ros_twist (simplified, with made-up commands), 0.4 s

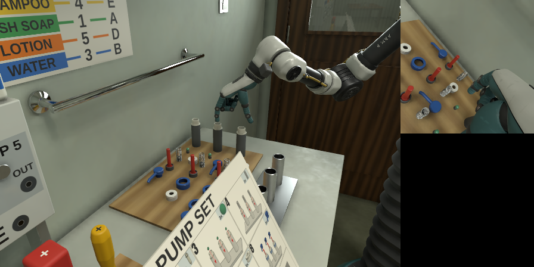R 465 -444 184, 0 0 -100, 78 -62 0, 61, tips 15 -7 124, 15 94 125, 6 43 75, -10 40 66, -22 38 60. Base. Camera 913 222 515, -41 -81 -43, -89 46 -3

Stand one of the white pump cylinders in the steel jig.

twist: {linear: {x: -0.100, y: -0.071, z: -0.051}, angular: {x: 0.01, y: 0.00, z: -0.58}}
gripper: {position: 0.041}
thumb: {thumb_x: 0.000, thumb_y: 0.022, thumb_z: 0.000}
index: {index_x: 0.000, index_y: -0.021, index_z: 0.001}
middle: {middle_x: 0.000, middle_y: 0.000, middle_z: 0.000}
ring: {ring_x: 0.000, ring_y: 0.000, ring_z: 0.000}
little: {little_x: 0.000, little_y: 0.000, little_z: 0.000}
cmd_vel: {linear: {x: 0.000, y: 0.000}, angular: {z: 0.000}}
